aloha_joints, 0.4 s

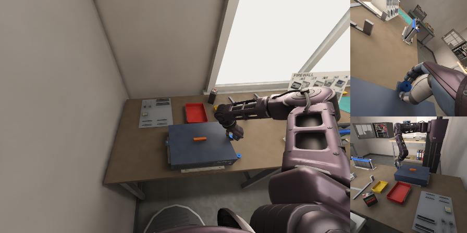R joints 95 53 -136 92 76 -82 160, 416 -396 101, 0 0 -100, -43 -90 0, 28, tips 13 19 104, 20 59 105, 5 59 106, -8 33 54, -18 33 48. Torso joints 765. Base. Head -12 48. Camera 129 -19 665, 65 -14 -74, -21 -98 0
[1.661, 0.925, -2.377, 1.610, 1.324, -1.432, 2.789, 0.34, 0.013, 0.019, 0.104, 0.020, 0.059, 0.105, 0.005, 0.059, 0.106, -0.008, 0.033, 0.054, -0.018, 0.033, 0.048, 0.765, 0.000, 0.000, 0.000, -0.210, 0.837]

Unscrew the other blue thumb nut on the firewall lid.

[1.674, 0.836, -2.441, 1.420, 1.630, -1.431, 2.922, 0.34, 0.013, 0.019, 0.104, 0.020, 0.059, 0.105, 0.005, 0.059, 0.106, -0.008, 0.034, 0.056, -0.017, 0.032, 0.050, 0.765, 0.000, 0.000, 0.000, -0.210, 0.837]
